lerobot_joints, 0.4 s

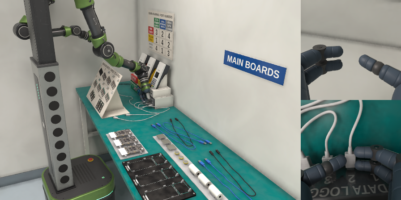R joints -11 12 52 -37 -77 -62, 484 -197 819, 3 6 -100, 6 100 6, 11, tips 0 -15 129, 12 13 130, -12 12 130. L joints 5 -50 142 4 -31 -5, 392 236 1263, 98 4 19, 19 1 -98, 23, tips 0 20 130, 12 -20 130, -12 -19 130. Torso joints 842. Base. Camera -414 -1726 1557, 49 79 -38, 85 -52 0
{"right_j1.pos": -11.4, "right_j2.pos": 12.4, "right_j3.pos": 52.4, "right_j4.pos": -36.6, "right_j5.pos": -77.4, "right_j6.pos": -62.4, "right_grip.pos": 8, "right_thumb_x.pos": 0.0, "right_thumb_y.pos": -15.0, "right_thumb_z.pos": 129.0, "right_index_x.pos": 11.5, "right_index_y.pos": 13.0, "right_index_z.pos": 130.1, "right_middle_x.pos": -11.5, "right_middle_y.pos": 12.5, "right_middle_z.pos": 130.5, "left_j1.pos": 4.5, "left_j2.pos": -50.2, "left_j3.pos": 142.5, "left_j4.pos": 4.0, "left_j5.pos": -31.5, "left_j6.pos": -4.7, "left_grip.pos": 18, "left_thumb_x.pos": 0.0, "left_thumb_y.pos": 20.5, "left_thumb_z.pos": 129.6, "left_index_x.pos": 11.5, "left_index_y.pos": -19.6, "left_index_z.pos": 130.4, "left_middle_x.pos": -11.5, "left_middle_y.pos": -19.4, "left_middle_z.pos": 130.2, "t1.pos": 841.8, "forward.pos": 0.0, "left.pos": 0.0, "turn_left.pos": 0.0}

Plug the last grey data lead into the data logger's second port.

{"right_j1.pos": -11.0, "right_j2.pos": 13.5, "right_j3.pos": 51.0, "right_j4.pos": -36.7, "right_j5.pos": -76.9, "right_j6.pos": -62.4, "right_grip.pos": 0, "right_thumb_x.pos": 0.0, "right_thumb_y.pos": -10.3, "right_thumb_z.pos": 127.1, "right_index_x.pos": 11.5, "right_index_y.pos": 6.9, "right_index_z.pos": 127.0, "right_middle_x.pos": -11.5, "right_middle_y.pos": 8.3, "right_middle_z.pos": 128.4, "left_j1.pos": 4.4, "left_j2.pos": -50.1, "left_j3.pos": 142.4, "left_j4.pos": 3.7, "left_j5.pos": -31.6, "left_j6.pos": -4.4, "left_grip.pos": 18, "left_thumb_x.pos": 0.0, "left_thumb_y.pos": 20.1, "left_thumb_z.pos": 129.0, "left_index_x.pos": 11.5, "left_index_y.pos": -19.6, "left_index_z.pos": 130.3, "left_middle_x.pos": -11.5, "left_middle_y.pos": -19.4, "left_middle_z.pos": 130.2, "t1.pos": 841.7, "forward.pos": 0.1, "left.pos": 0.0, "turn_left.pos": 0.0}
